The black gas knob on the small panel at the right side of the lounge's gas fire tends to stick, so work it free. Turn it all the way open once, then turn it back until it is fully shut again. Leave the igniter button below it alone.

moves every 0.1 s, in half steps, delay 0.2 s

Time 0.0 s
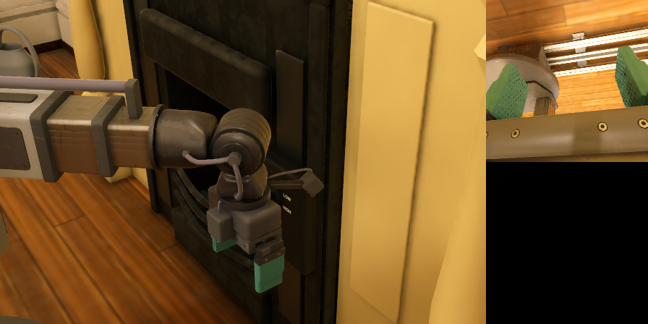C531 R496643418500600500556500417094e472595422

hold
R502500511504500496500
R507500529509498489496
R512498551516496479500
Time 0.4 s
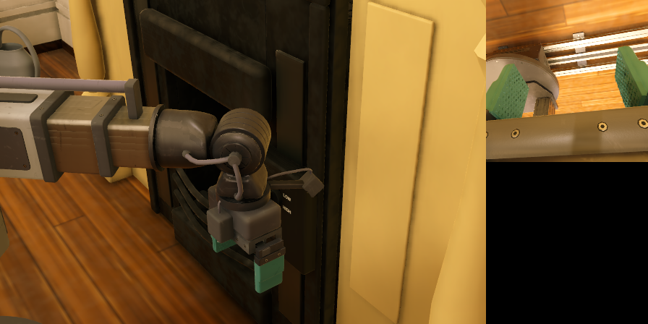C531 R497643418501600501556500417094e472595422

R517494569522494474494
R518488579527494470500
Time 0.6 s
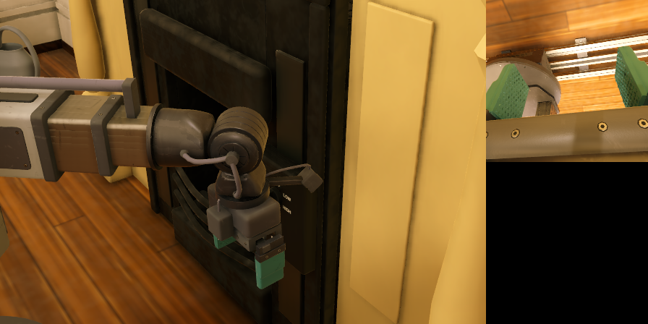C531 R498643424508599507557501418088e470595424

R519482580530494467500
R518476579528494466500
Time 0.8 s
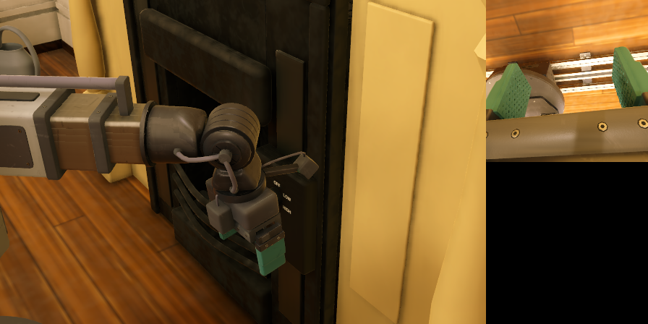C531 R499643430515598514559502419088e467595427

R519474577528494466496
R518468576528494466500
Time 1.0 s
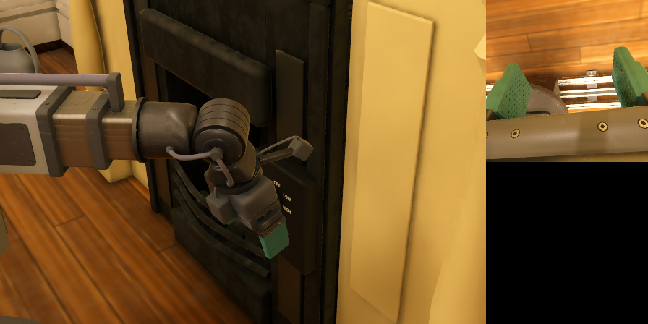C531 R501640437525594523560503420088e464595429

R518464576530494467500
R517458572528494469500
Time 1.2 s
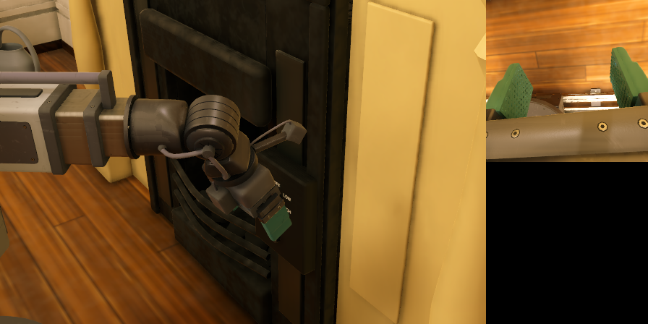C531 R503638445535588531562504422084e461595432

R517454572528494469496
R515450570528494466500
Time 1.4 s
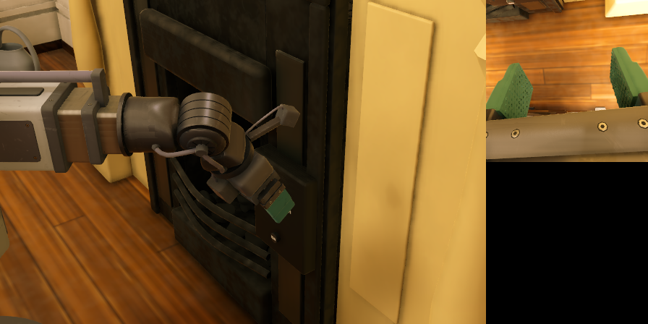C531 R504634451542581540564504423084e459595434

R515448567528494466500
R514444563531494466500
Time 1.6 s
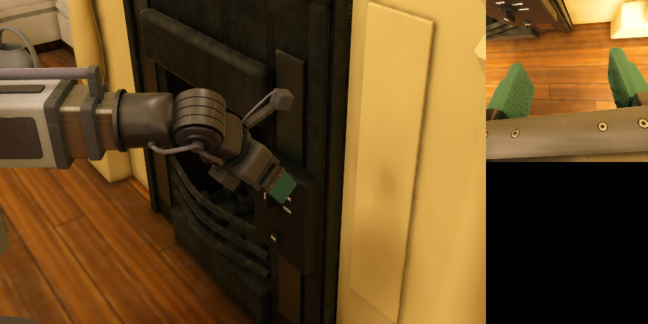C531 R506629460551570549566504425080e457594436

R513440561531494466496
R512438557530494467500
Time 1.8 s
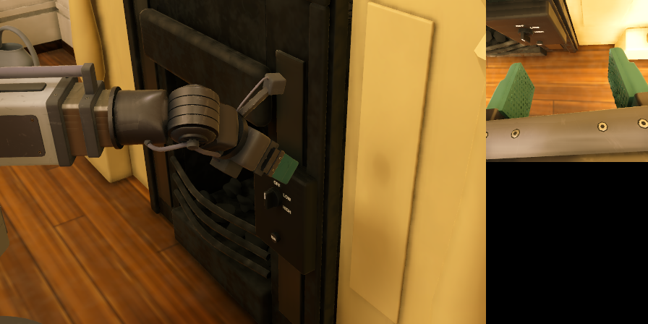C531 R507625464556563555568504427080e455595438

R512434557528494466500
R512432551528494466500
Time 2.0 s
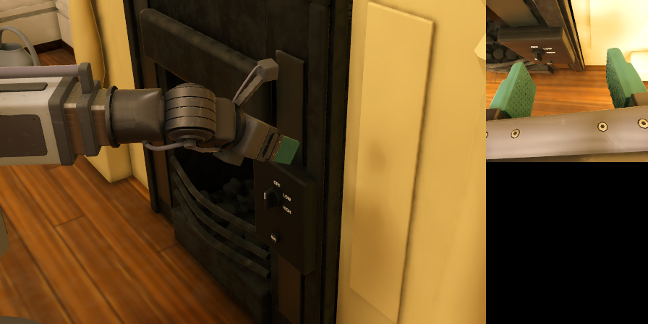C531 R509618471562548563570503429076e454595440

R511430547528494466496
R507434537527494470500
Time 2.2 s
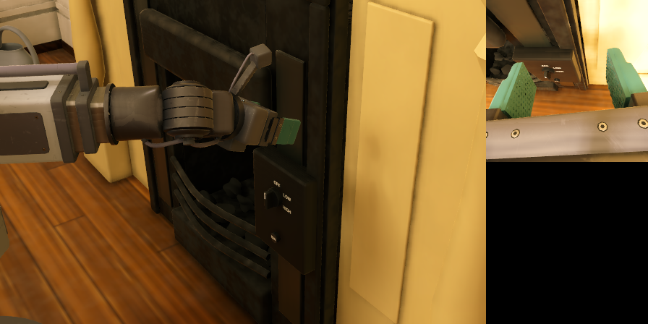C531 R509614475564539566571502430076e453595442

R505444526522496474500
R502460514515496481500
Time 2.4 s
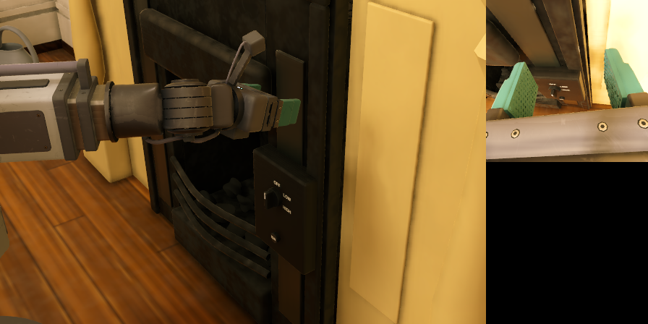C531 R510608479566526570573501431072e453595443

R501478507508498490500
hold
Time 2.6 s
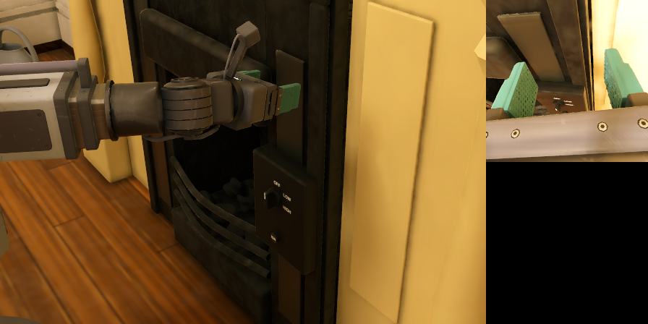C531 R510604480567518572573500432072e453595444

hold
hold
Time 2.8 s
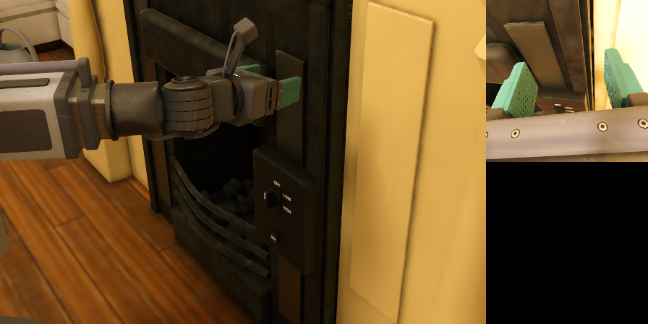C531 R510603481567516573574500432072e453595444

B500502500
B500511500
B500526500
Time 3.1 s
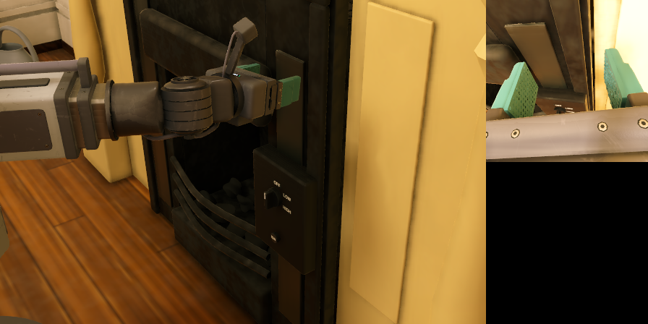C531 R510603481567516573574500432072e453595444

B500542500
B500550500
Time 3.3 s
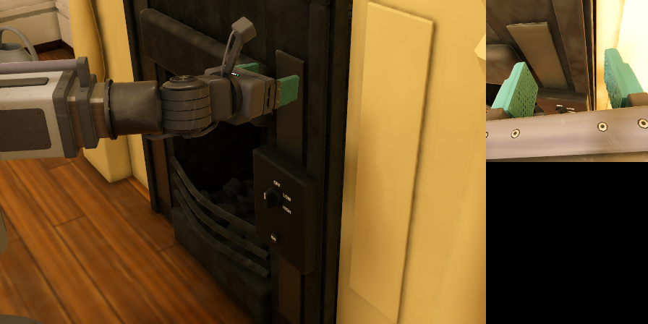C531 R508603484567516573574500433072e451595447

B500548500
B500536500
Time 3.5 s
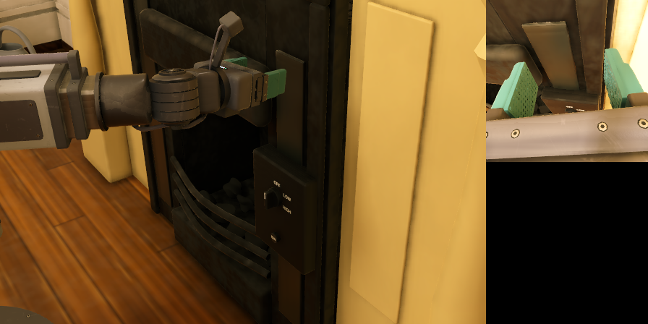C531 R502602493567516573574500433072e445595456

B500518500
hold
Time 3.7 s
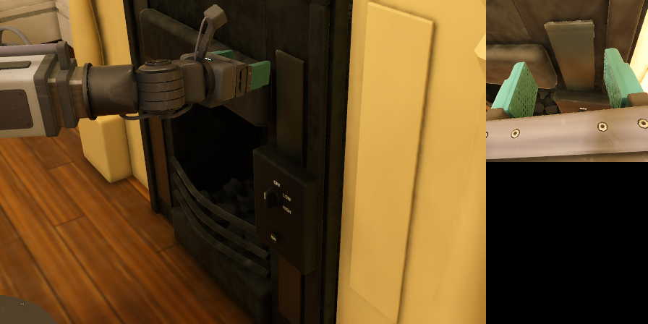C531 R497602501567516573574500432072e440595463

hold
hold
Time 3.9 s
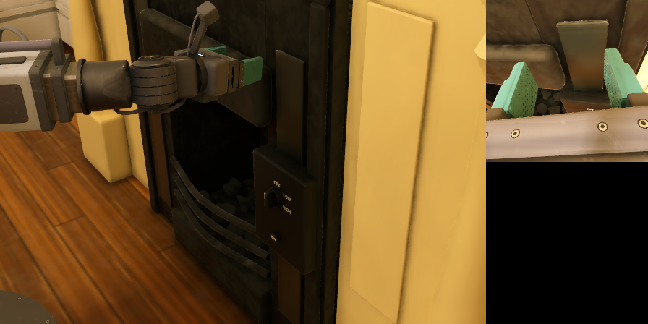C531 R497603501567516573574500432072e439595464

hold
hold
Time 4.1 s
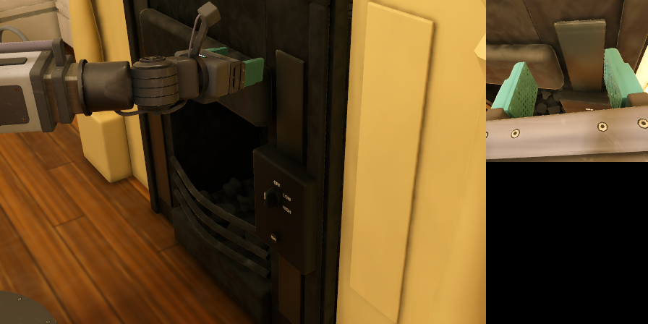C531 R497603500567516573574500432072e440595464

R500500500
R500504500
R500510500e500510500
R500520500e500520500
